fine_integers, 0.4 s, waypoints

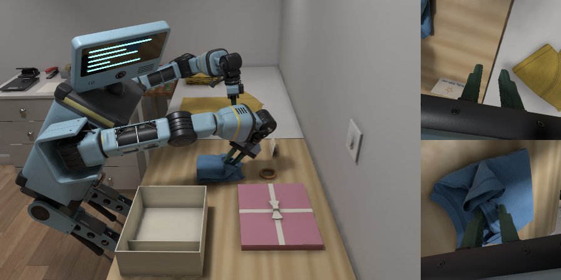R 566 -65 843, -60 0 -80, -80 -5 60, 22. L 590 182 940, 7 -10 -99, -1 100 -10, 26. Base. Camera 569 -1177 1581, -6 87 -50, 100 4 -4
56600,-6458,84348,19032,-18125,-6258,2248,58979,18178,94034,-129,30706,-1531,2598,0,0,0

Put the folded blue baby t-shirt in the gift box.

58505,-6324,84879,20241,-19159,-4634,2247,58977,18154,94038,-127,30706,-1529,2598,-16,0,0
